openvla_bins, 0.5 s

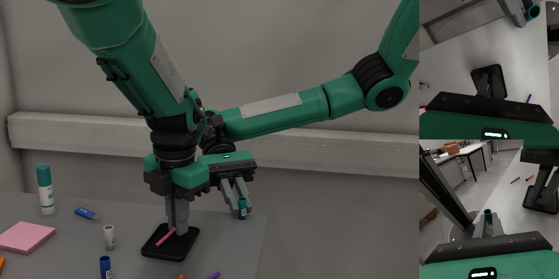R 58 125 894, 27 69 -68, -96 11 -27, 15. L -54 147 824, 2 93 36, 75 23 -63, 8. Camera 438, 0 -94 -33

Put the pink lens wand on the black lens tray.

128 128 128 128 128 128 26 128 132 130 127 127 129 13
